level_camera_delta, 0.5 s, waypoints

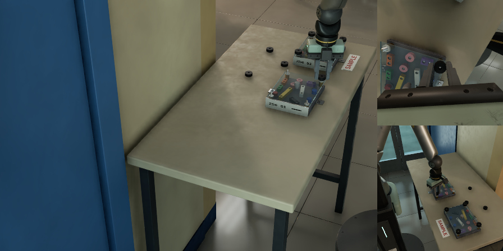R 408 994 1719, 0 100 0, 100 0 -6, 24. Camera 1849, -1 57 82, 100 3 0

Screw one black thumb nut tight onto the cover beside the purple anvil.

R500502499500634500476
